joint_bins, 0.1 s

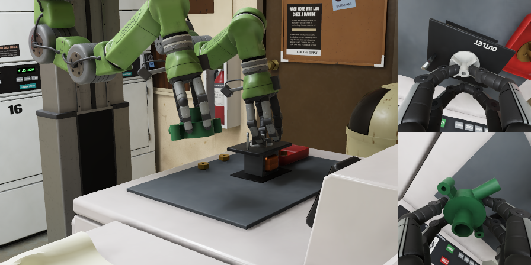R joints 2 -11 75 59 50 -134 -91, 564 -216 158, 29 -1 -96, -72 65 -23, 53, tips 18 -33 146, 18 35 146, -18 34 146, -18 -34 146. L joints -24 9 56 46 131 122 89, 589 0 96, 23 2 -97, -31 95 -6, 7, tips 19 10 144, 18 -12 145, -18 -4 145, -18 4 145. Torso joints 794. Base. Camera 1282 -985 378, -66 72 -22, 74 68 -2

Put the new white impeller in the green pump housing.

128 128 128 128 128 128 128 77 128 128 128 128 128 128 128 128 128 128 128 128 128 128 127 128 129 126 129 0 128 128 127 128 128 128 128 128 128 128 128 128 128 128 128 128
